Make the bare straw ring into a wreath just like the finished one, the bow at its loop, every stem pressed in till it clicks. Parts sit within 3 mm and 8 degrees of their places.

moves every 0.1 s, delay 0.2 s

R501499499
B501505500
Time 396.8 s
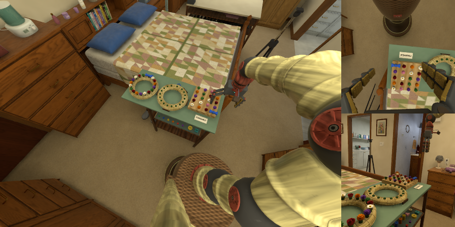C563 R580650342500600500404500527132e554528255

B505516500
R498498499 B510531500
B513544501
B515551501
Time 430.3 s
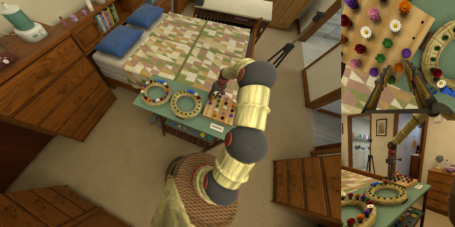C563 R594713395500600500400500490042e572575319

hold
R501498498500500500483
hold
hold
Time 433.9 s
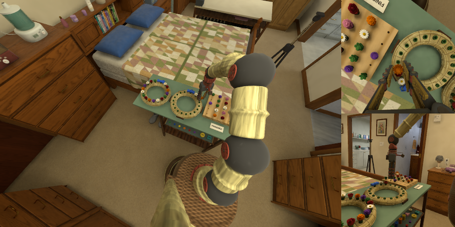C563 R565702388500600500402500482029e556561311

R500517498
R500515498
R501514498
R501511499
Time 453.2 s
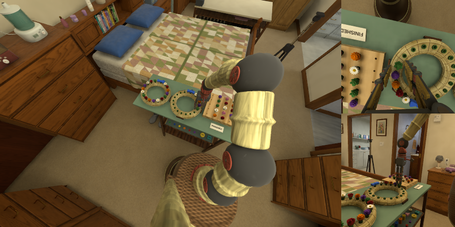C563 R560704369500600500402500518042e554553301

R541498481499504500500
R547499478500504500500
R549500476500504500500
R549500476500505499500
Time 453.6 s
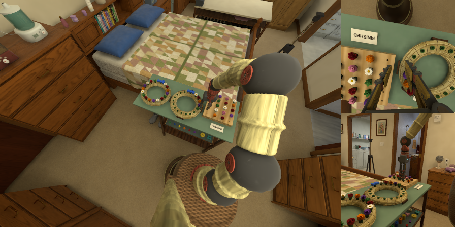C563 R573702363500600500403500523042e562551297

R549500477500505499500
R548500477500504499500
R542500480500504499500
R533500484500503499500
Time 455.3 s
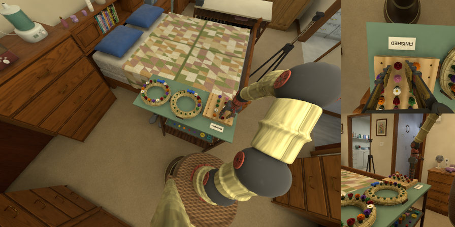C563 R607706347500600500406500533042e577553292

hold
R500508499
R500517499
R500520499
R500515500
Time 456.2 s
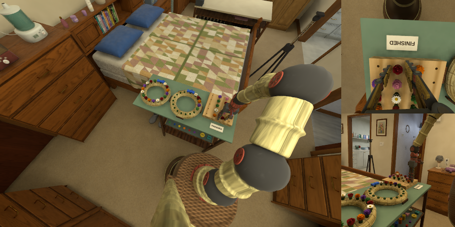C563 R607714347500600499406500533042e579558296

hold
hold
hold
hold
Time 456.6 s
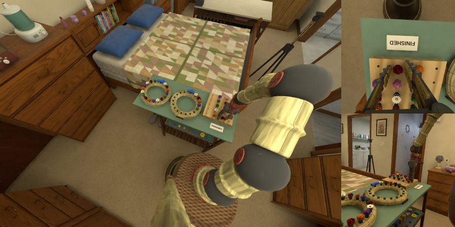C563 R607715348500600500406500533042e580558296

hold
hold
hold
R499497499501500500494
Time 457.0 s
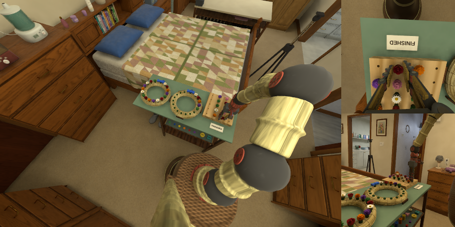C563 R607715348500600500406500533029e580558296

R499493499
R500488499
R500481499
R499475499
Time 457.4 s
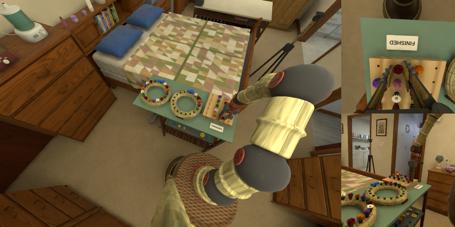C563 R607713348500600501406500533029e579556295

R496471501
R490472502
R480477504499501500500
R471483507
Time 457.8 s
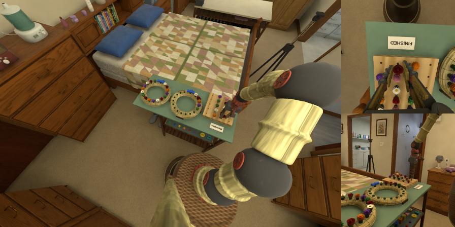C563 R606703348500600501406500533029e575550290

R462489510
R456494512
R454497512
R454497512
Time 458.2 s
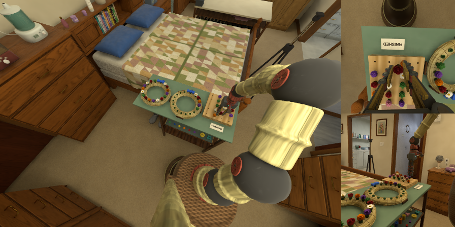C563 R592697352501600500406501534029e567547289

R454497511
R454497511
R454497511500501501500
R455497512
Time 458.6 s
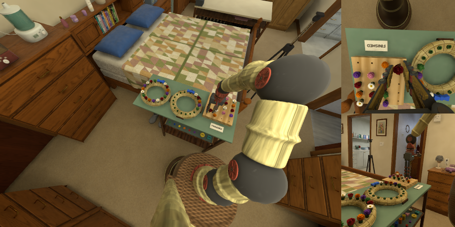C563 R573696358501600500406501534029e558547291

R462497510
R470498508
R481501504
R489503502
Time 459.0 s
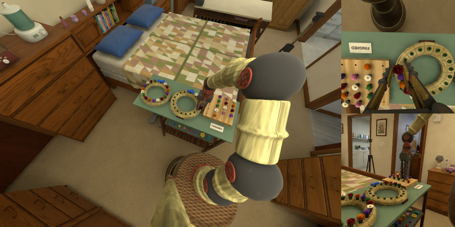C563 R556696363501600500406501534029e551548293

R495506500
R499506500
R501504499
hold
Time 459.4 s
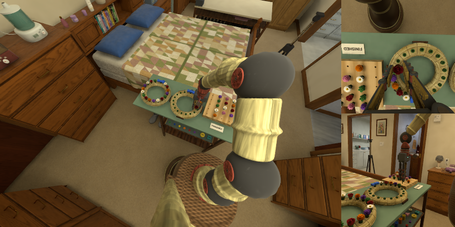C563 R551698364500600499406501534029e549549296

hold
hold
hold
hold
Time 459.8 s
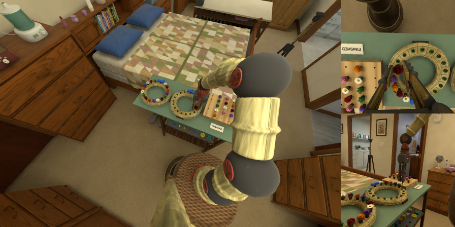C563 R551699364500600500406500535029e549549296

R501498499
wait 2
R501508498
R500516497
R500520497
R500518499
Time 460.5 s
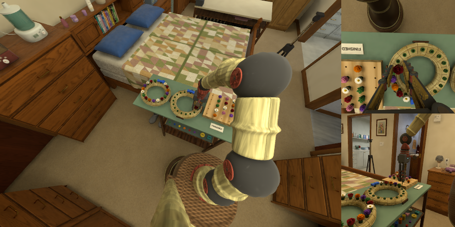C563 R551701364500600499406500535029e549551298

R501517499
R501516498
R501513498
R501511499
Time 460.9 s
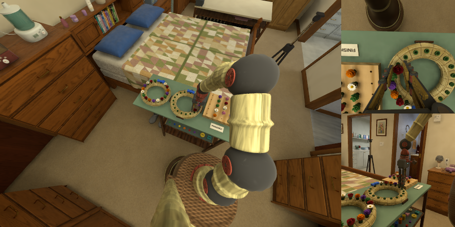C563 R551710363500600499406500535029e549556302

hold
R500501499
hold
hold
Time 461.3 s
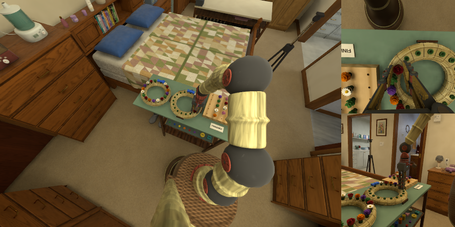C563 R551713364500600500406500535029e549558304

hold
R500499499500500500513
hold
hold
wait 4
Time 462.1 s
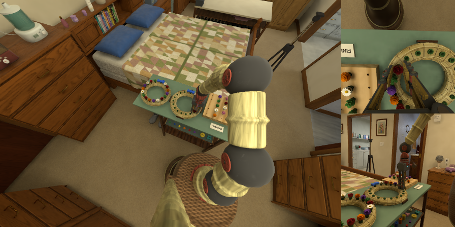C563 R551713364500600500406500535029e549558304

hold
R501497498
R501493498
R501488499
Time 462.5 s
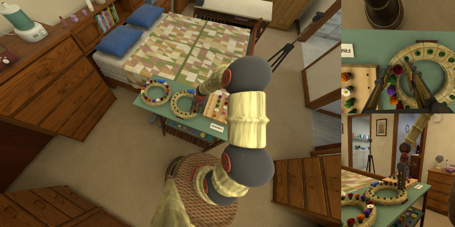C563 R551714363500600500406500535042e549558304

R501481499
R501477499
R505477500
R511481499
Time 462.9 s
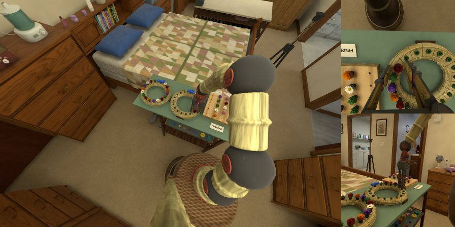C563 R551708363500600500406500535042e549554300

R520488500
R529494501
R539499502
R545500502
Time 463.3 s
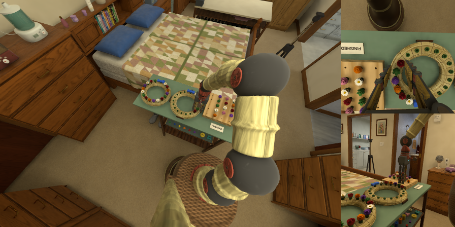C563 R557702364500600500406500534042e553551298

R548499502
R548499501501499500500
R547499501
R546499501
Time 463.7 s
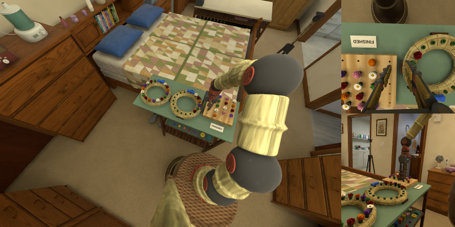C563 R575702365499600500406500534042e563553298

R540499501
R531501500
R521502501500499499500
R512504500
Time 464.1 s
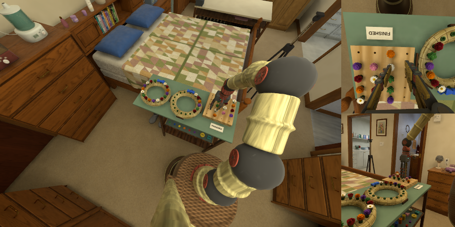C563 R593703365499600500406499534042e571555299

R506506499500500499500
R502506499
R500503499
R499500499
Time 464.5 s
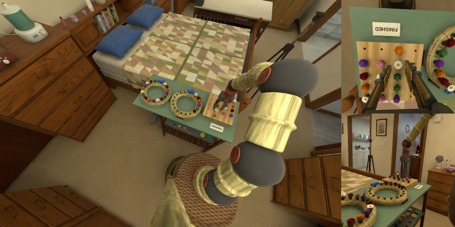C563 R598705366500600500406500533042e573557301

hold
hold
R500508499
R500517499
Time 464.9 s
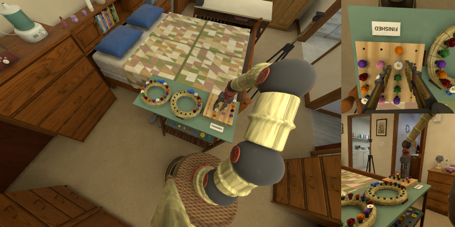C563 R598706366500600500406500533042e573557301

R500520498
R500515499
R501507499
hold
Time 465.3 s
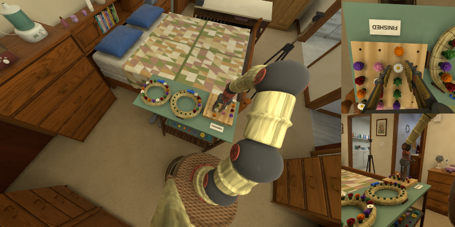C563 R598713365500600500406500533042e574562304

hold
R500498499500500500483
hold
hold
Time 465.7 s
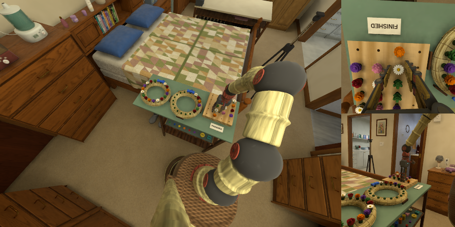C563 R598714366500600500406500533042e574562305

hold
hold
hold
hold
hold
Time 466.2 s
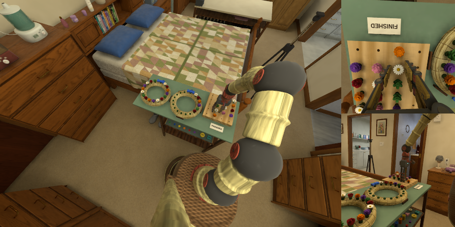C563 R598714366500600500406500533042e574562305

hold
hold
hold
R500499499500500500494
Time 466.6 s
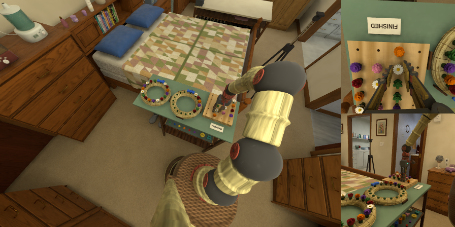C563 R598714366500600500406500533029e574562305

R500498499
R500494499
R500488499
R500480499
R499474499
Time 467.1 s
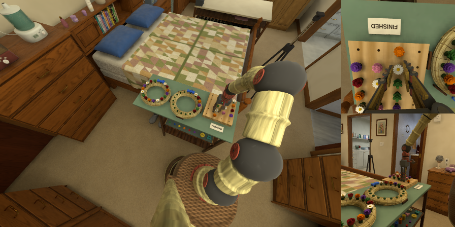C563 R598713366500600500406500533029e574562304

R495471498500501500500
R488472497500502500500
R477477497500503500500
R466482495500505500500
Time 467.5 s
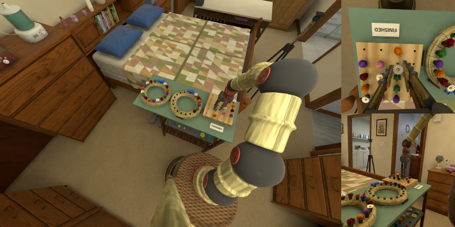C563 R595702365500600500406500534029e570554298

R455490494500506500500
R448494493500507501500
R445497492499508501500
R444497492500508501500
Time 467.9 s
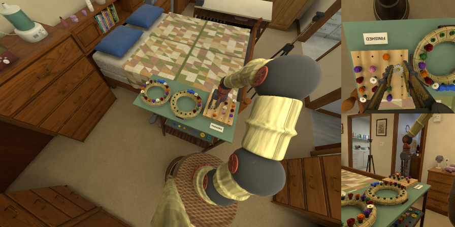C563 R578697364501600501409501542029e561550294

R445496493500508501500
R447496492500508501500
R454496494500507501500
R464498494500505501500
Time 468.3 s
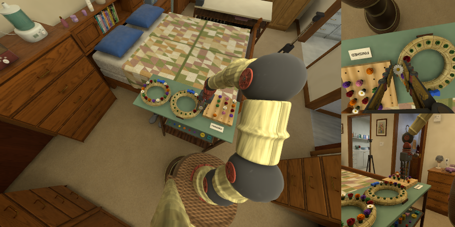C563 R554696361501600500415501553029e551547292

R476501496500504501500
R486503498
R494506499500501501500
R499507499
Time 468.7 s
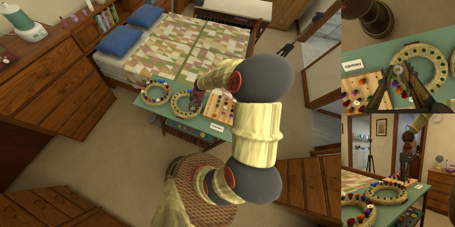C563 R543696360501600500418501558029e545547292

R501504498
hold
hold
hold
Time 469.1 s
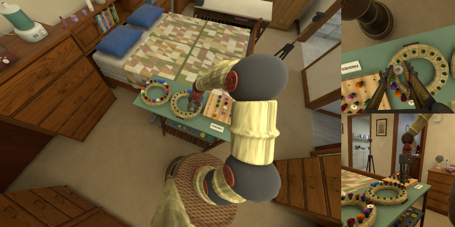C563 R542699360500600500419500558029e545548293

R500508499
R500517499
R500520498
R500517498
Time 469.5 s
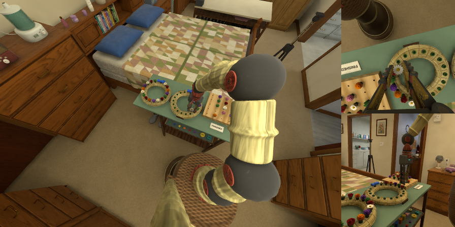C563 R542702360500600500419500558029e545550296

R501516498
R501516498
R501514499
R501511499
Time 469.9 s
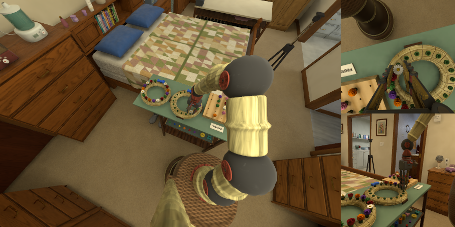C563 R542710360500600500418500558029e545555300

R501505499
hold
R500502499
hold
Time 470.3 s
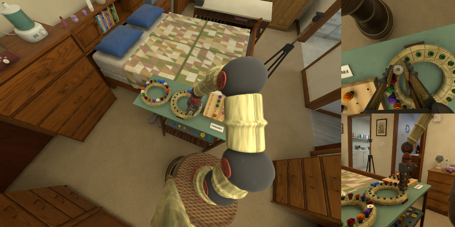C563 R542713360500600500418500558029e545556302

hold
R500500499
R500499499500500500513
hold
hold
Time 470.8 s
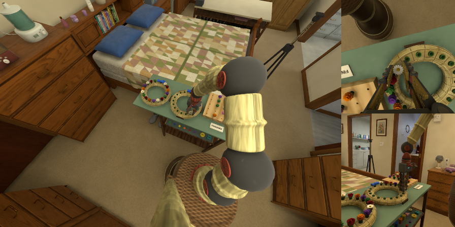C563 R542713360500600500418500558029e544556302

hold
hold
Re500498506
hold
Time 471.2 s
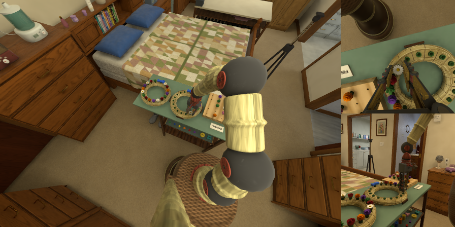C563 R542713360500600500419500558038e545556302

hold
R501497498
R501493498
R501488499
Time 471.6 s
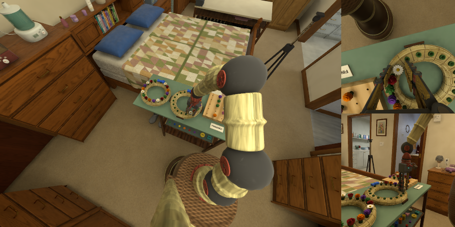C563 R542713360500600500418500558042e545556302

R501481499
R501477499
R504477501
R510481505
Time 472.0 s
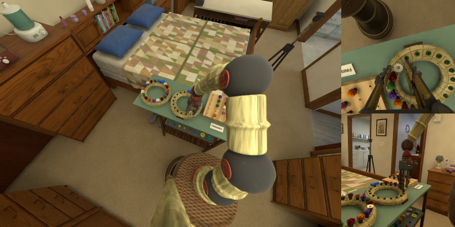C563 R542708359500600500418500558042e545553299

R519489510
R527495516
R536498520
R542499523
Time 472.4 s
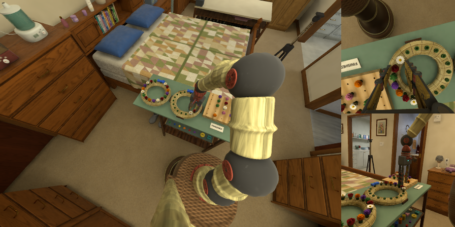C563 R549702364500600500418500558042e549551298

R544499524
R544499525
R544499525501499500500
R544500524
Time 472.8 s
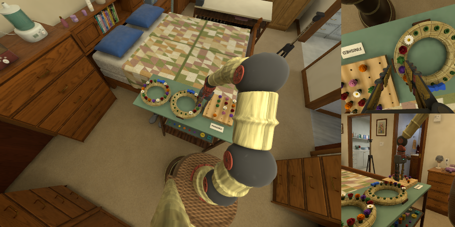C563 R567702374500600500419500558042e557555303

R545499524
R545499525
R544499525
R544499525
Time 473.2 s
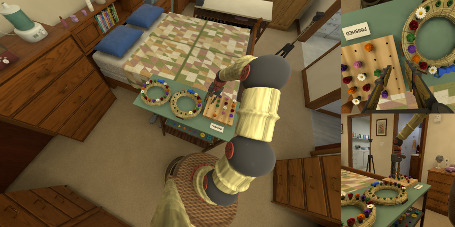C563 R586702385499600500418499557042e567562309

R544499525500499499500
R543500524
R537500520
R529499515
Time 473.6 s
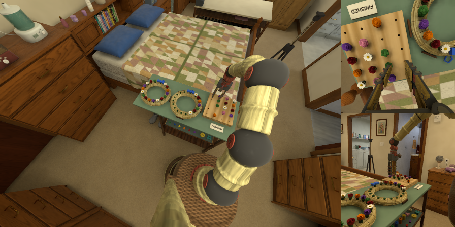C563 R604703395499600499418500557042e576571316

R519500510
R511503506
R504507502
R501506500
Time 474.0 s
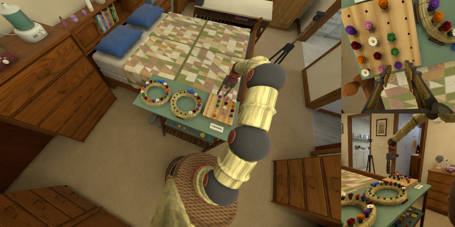C563 R613704400500600499418500557042e581576319

R500504499
hold
hold
hold
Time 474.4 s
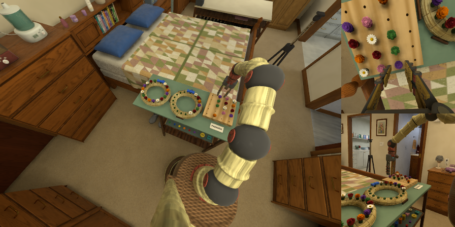C563 R614706401500600500418500557042e581578319

hold
hold
R499498498
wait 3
R500508499
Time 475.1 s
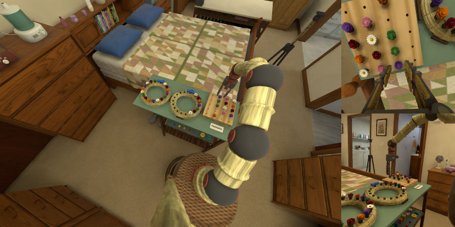C563 R613706401500600500418500557042e581577319

R499517499
R499520498
R500514499501500500500
R500507498
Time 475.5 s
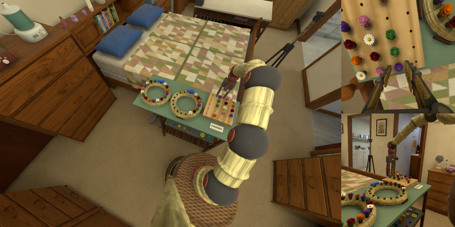C563 R613712401500600499418500557042e581581321

hold
hold
R500498499500500500483
hold
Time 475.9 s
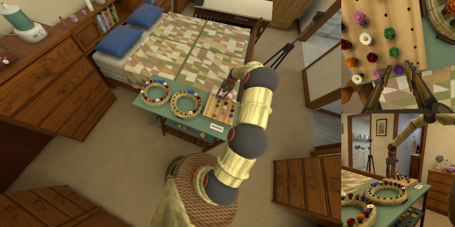C563 R613714400500600500418500557042e582582321

hold
hold
hold
R500498499
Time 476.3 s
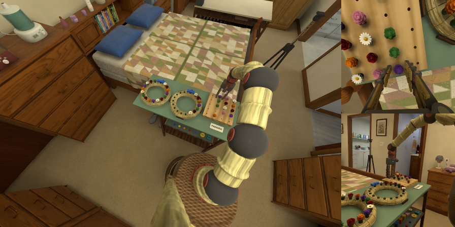C563 R613714400500600500418500557041e582582321

hold
hold
hold
R500498499500500500494
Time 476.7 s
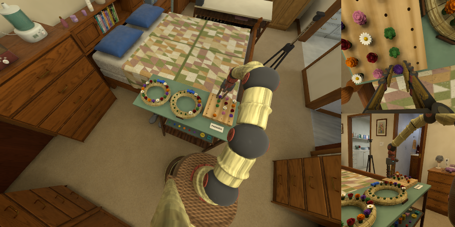C563 R613714400500600500418500557029e582582321

R500497499
R500493499
R500488499
R500480499
R499475498
R495471496
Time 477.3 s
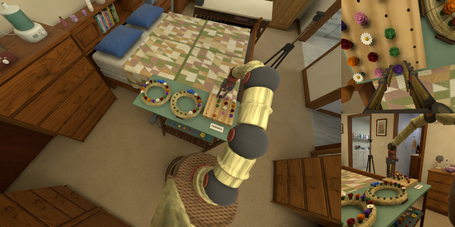C563 R613711400500600500418500557029e581579320

R490472494500501500500
R480476488500502500500
R469483482500503500500
R459489477500504500500
